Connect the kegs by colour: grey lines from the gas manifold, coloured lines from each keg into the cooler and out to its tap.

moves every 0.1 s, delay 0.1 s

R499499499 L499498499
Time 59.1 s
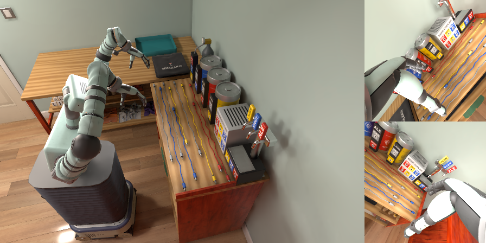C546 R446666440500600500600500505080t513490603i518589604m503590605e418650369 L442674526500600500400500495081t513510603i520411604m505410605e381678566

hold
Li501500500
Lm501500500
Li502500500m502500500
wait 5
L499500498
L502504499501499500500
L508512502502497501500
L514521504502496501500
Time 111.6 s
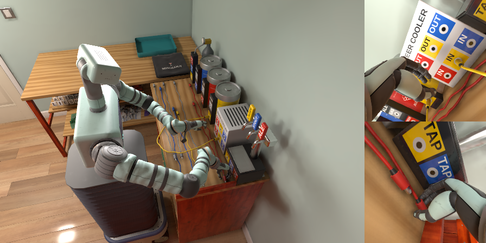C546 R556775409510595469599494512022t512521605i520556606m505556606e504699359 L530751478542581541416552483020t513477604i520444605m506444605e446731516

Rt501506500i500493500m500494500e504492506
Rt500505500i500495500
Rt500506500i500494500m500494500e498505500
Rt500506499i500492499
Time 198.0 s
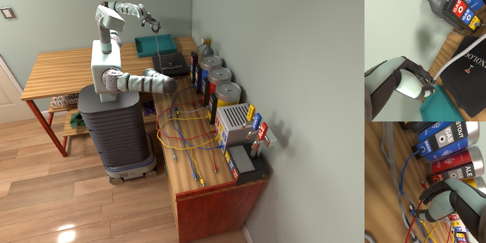C546 R477758562513595470597494523021t513523605i520556605m506556605e483696507 L451688683495595531402501481009t512473604i520451606m505452604e360651688

R500516500 L493484530500499501500
R500511500 L495492519
R499506499 L497496508501500501500
L498497501t503480492i497514494m500507497
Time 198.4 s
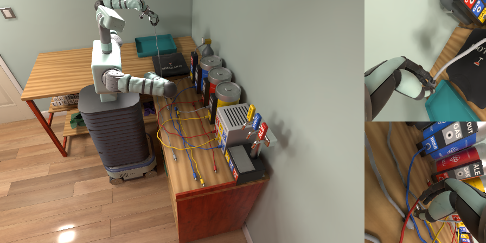C546 R477763562513595470597495524021t513523605i520556605m506556605e482700507 L450684693494595531402500480009t512473604i520451606m505452604e357650685

R499499498 L498498498t502484494i498512495m500505498
hold
Lt502484495
R499499500500501499500
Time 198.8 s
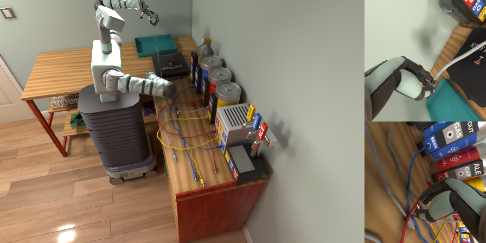C546 R477763562513595470597494524021t513523605i520556605m506556605e482701506 L449684693494595531402500481010t512474604i521452606m505451604e356650685

hold
R499498499500500500500 L499498498
L499498497
R499499498
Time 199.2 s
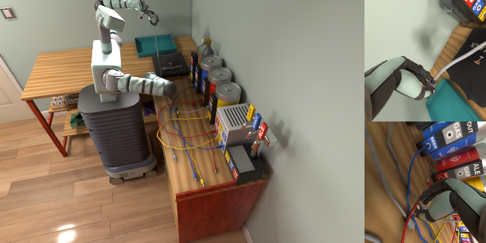C546 R477763562513595470597494523021t513523605i520556605m506556605e482700507 L449684692494595531402500481010t512474604i521452606m505451604e357650685

hold
hold
hold
R499494499 L499496498
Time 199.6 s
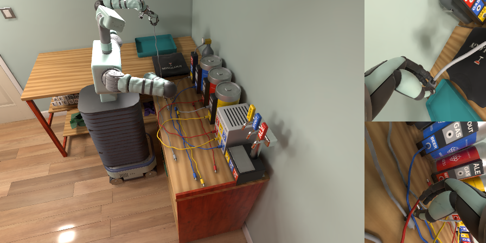C546 R477763562513595470597494523021t513523605i520556605m506556605e482700507 L449684692494595531402500480010t512474604i521452606m505451604e357650685

R499489499 L499493498
R499483499 L499488499t503483494
R499478501 L499481499
R495476508 L499476498
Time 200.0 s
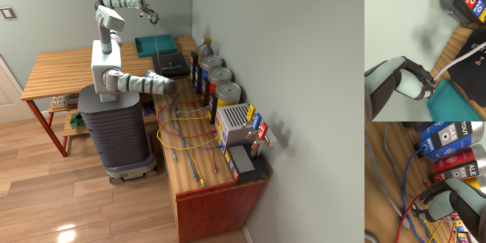C546 R477757562513595470597494523021t513523605i520556605m506556605e483694508 L450679692494595531402500480010t512474604i521452606m505451604e357650686

R491478515 L499474498
R489489519 L498474499e509504506
R489503519e498493529 L498474500t504481493i497513495m500506497
R493515511e498504519 L499474499t504479492i497514495m500507497
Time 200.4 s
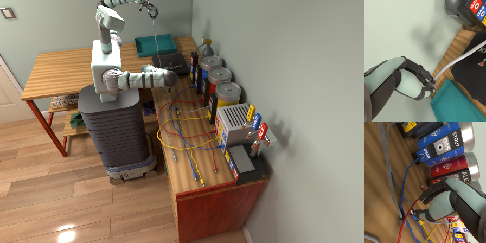C546 R473753570513594470597494523021t513523605i520556605m506556605e483688519 L449668692494595531402500480010t512474604i521452606m505451604e361651688

R497522504 L499473498t504477490i496515493m499508496
R499525499 L499475497
R499524498 L499478497t504477491i496516493
R499518498 L499485498
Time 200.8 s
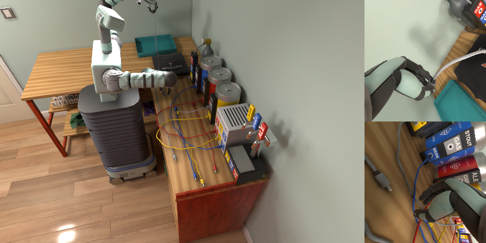C546 R472765571513594470597494523021t513523605i520556605m506556605e482696522 L449658692493595531402500480009t513473604i522452606m504451604e364647686

R499511499 L499492499
R499504500
hold
hold
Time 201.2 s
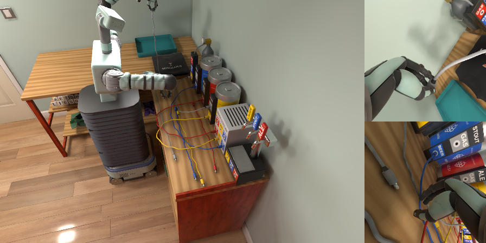C546 R472767571513594470597494523021t513523605i520556605m506556605e482698522 L450657692494595531402500481009t513473604i524453606m504451604e364646685

hold
hold
Li493516493m500509496
R499499498
